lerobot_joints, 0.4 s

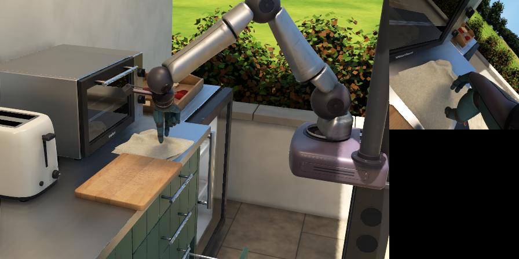R joints -18 40 9 87 -44 71 124, 554 101 969, -3 1 -100, 21 -98 -1, 43, tips 15 17 124, 24 76 126, 6 76 125, -10 40 66, -21 39 59. Torso joints 701. Camera 30 1467 1535, 27 -90 -35, -95 -30 3
{"j1.pos": -17.7, "j2.pos": 39.7, "j3.pos": 9.3, "j4.pos": 87.2, "j5.pos": -43.6, "j6.pos": 71.3, "j7.pos": 124.1, "grip.pos": 45, "thumb_x.pos": 15.0, "thumb_y.pos": 17.3, "thumb_z.pos": 124.2, "index_x.pos": 23.5, "index_y.pos": 75.8, "index_z.pos": 125.8, "middle_x.pos": 6.4, "middle_y.pos": 75.7, "middle_z.pos": 125.3, "ring_x.pos": -9.8, "ring_y.pos": 40.0, "ring_z.pos": 65.8, "little_x.pos": -21.4, "little_y.pos": 38.7, "little_z.pos": 59.2, "t1.pos": 700.9}

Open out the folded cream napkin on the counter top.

{"j1.pos": -20.9, "j2.pos": 44.4, "j3.pos": 8.6, "j4.pos": 82.1, "j5.pos": -36.4, "j6.pos": 79.2, "j7.pos": 133.8, "grip.pos": 46, "thumb_x.pos": 14.8, "thumb_y.pos": 17.4, "thumb_z.pos": 124.3, "index_x.pos": 23.6, "index_y.pos": 75.7, "index_z.pos": 125.8, "middle_x.pos": 6.4, "middle_y.pos": 75.7, "middle_z.pos": 125.3, "ring_x.pos": -9.9, "ring_y.pos": 40.0, "ring_z.pos": 65.8, "little_x.pos": -21.1, "little_y.pos": 38.6, "little_z.pos": 59.2, "t1.pos": 700.9}
